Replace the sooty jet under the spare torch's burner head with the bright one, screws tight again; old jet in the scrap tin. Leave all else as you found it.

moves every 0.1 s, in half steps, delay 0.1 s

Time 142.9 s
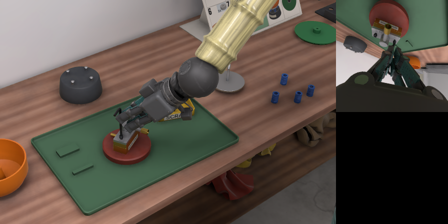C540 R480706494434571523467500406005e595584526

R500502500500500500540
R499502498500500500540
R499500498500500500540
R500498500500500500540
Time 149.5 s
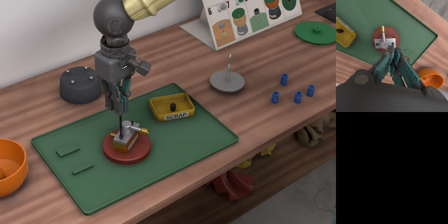C540 R474697497499600500419499441004e579581506

R511504503502608499500
R512504501500610500500e491472417
R511504499500610500500e489476418
R510504497502608499500e486480411
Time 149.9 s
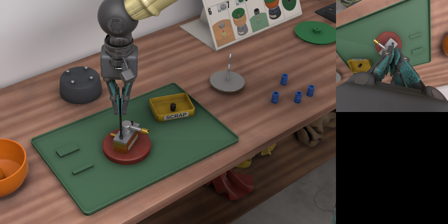C540 R477697498499600499402500519004e578575490

R509504495502606499500e484484407
R507504492502602499500e489490434
R505504493502594499500e498496474
R504504494500582500500e502498495
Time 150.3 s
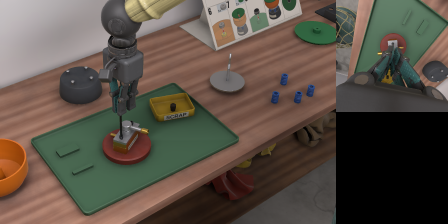C540 R478697497500600500442500582004e576572477

R504504495498566501500e502498499
R503504496500542500500
R501504497502518499500e498500492
hold
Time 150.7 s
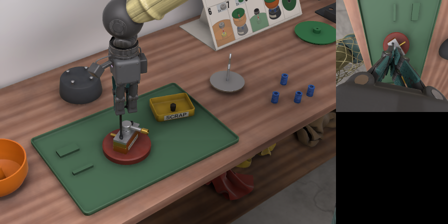C540 R479697496500600500473500596004e576572476

R500504500500500500500
hold
R500498500
R500492500
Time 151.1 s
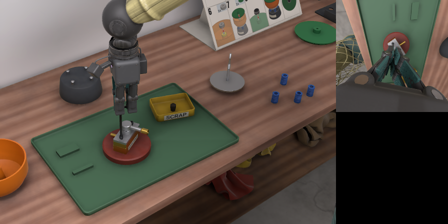C540 R479697496500600500473500596004e576572476

R498488501500484500500
R499490503501462502500
R498494505500434500500
R495496507500406500500e514512585
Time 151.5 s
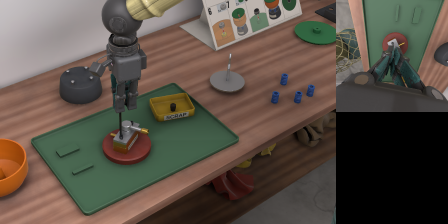C540 R478695496500600500447500585004e578572481

R491494509500394500500e516520597
R490492507498390501500e514526594
R490490503498390501500e513530586
R488490499500390500500e510534580
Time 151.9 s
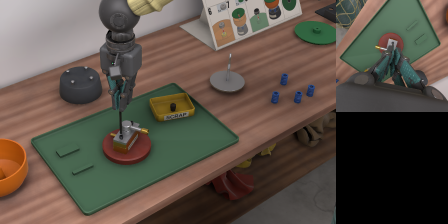C540 R476693498500600500402500519004e582577501

R489494497500390500500e505538576
R489494497500388500500e503540572
R491492496500388500500e503542566
R492492493500388500500e502544560
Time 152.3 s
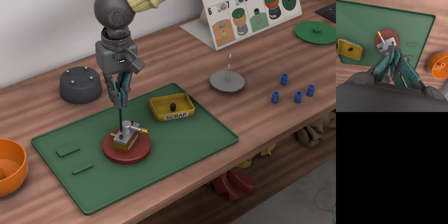C540 R474692497500600500421500439004e583586517

R493494490500388500500e502544555
R495494489500390500500e500544552
R498492487498390501500e501544549
R501492488498388501500e501542545
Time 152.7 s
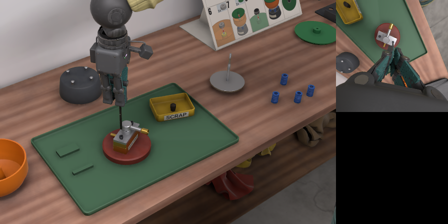C540 R473690495500600500493500400004e583595528

R503494487501388502500e499542541
R503498489501388502500e500542538
R506500490500388500500e499544537
R509500491500390500500e500544536
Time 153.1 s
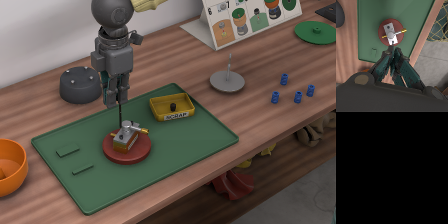C540 R474689493499600500570500429004e583605537

R510500493500390500500e501542533
R512500496500388500500e501542533
R511500499500390500500e502542530
R511502499500392500500e503540528
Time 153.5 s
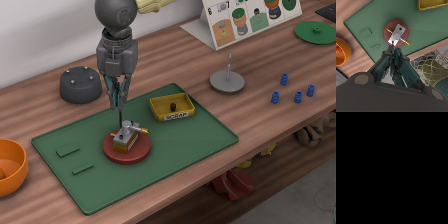C540 R476689492500600500600500504004e584614544

R510500502500394500500e502540526
R509500504500394500500e504538525
R507500505500394500500e503536523
R506500508500394500500e502536521
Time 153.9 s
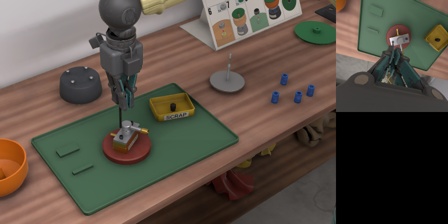C540 R478689493500600500566500575004e584622550

R505500509500394500500e501536520
R502500508500396500500e502534517
R500500509501402502500e500530513
R499500507500420500500e498524510
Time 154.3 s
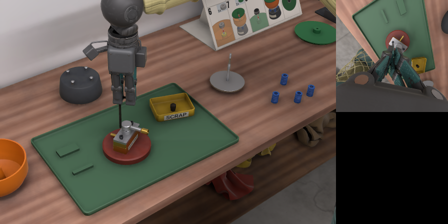C540 R479689495500600500494500600004e584629553

R500500504500442500500
R499500503500470500500
R500500500500490500500
hold
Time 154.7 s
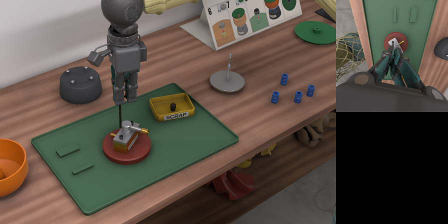C540 R479689496500600500467500594004e584631554

hold
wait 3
R500512500502500499500
R500526500
R500530500e497516504
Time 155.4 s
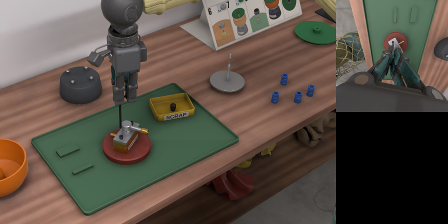C540 R479691496500600500467500594004e584632554

R500526500e498518505
R502518499e497514504
R501512497
R499510498
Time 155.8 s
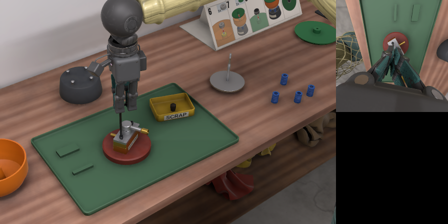C540 R479696496501600500467500595004e583635555

R500508500
hold
R500504500
R500504500502500499500
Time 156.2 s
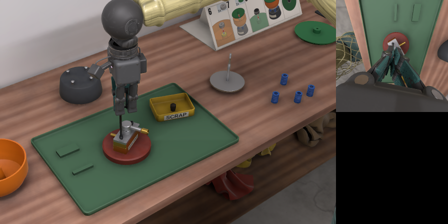C540 R479697496500600500467500594004e584635555

hold
R500504500502504499500
R501504497500524500500
R500504496500548500500e500490496
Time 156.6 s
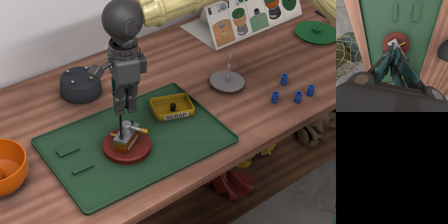C540 R479697496500600501471499596004e584634555

R500504491500572500500
R499504489500592500500e496476488
R497504490500602500500e495476487
R495504491499604498500e496472484
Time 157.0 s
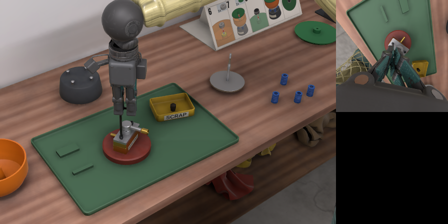C540 R479697494500600501528499596004e583629552

R494504492499604498500e495470482
R491504491500606500500e493468479
R492504493502606499500e493466477
R490504494500606500500e495466478
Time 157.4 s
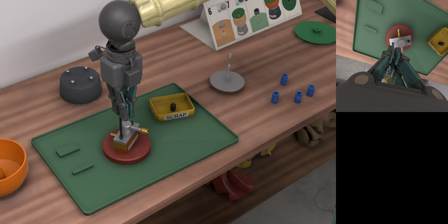C540 R477697493501600500588500548004e582622548

R489504497500608500500e495466478
R488504499500608500500e496466475
R489504501500608500500e496464475
R490504503500610500500e497462472
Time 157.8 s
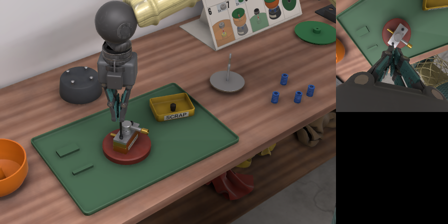C540 R475697492500600499595500470004e581614543

R491504505500612500500e498458470
R493504508500612500500e499458467
R493504508500612500500e501458466
R496504509500612500500e500458464
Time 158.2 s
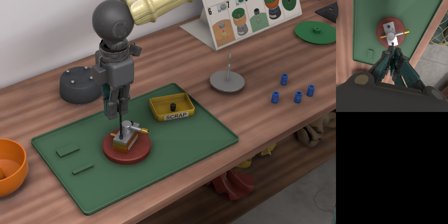C540 R473697494499600499542500409004e581605536

R498504510500612500500e500456462
R501504511500612500500e500454457
R503504510500612500500e500452453
R506504508500612500500e500452448
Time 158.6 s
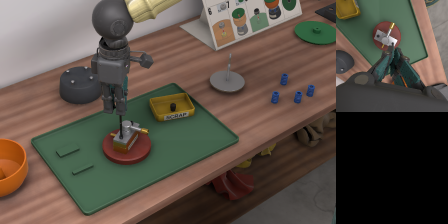C540 R473697496499600500460499409004e581595527

R507504505502612499500e500452444
R509504504502612499500e498452438
R510504502500612500500e497452432
R512504501500612500500e497454428
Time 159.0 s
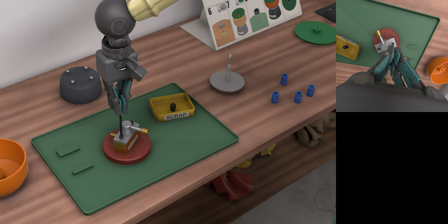C540 R475697498499600500405500469004e581585515

R511504499502612499500e493458420
R511504495502612499500e490460415
R510504493502612499500e487464410
R509504491502612499500e485470404
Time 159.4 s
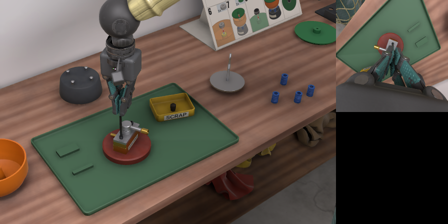C540 R477697497500600500414499551004e580576498

R506504490502604499500e485478409
R503504492502582499500e484486425
R502502495502554499500
R501494497500526500500
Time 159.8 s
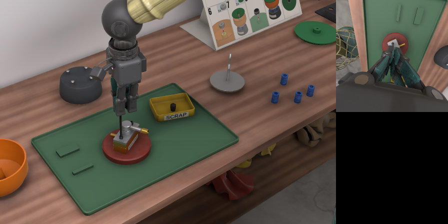C540 R479697496500600501466499594004e577573482

R500490500500498500500
R499490503500470500500
R497496504500442500500e509508549
R495500507500414500500
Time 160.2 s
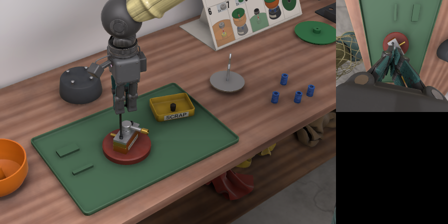C540 R479696496500600501458499591004e579573487

R493502508500396500500e512526588
R492500506500392500500e511532591
R489500505500390500500e508536586
R487500502500388500500e505540580
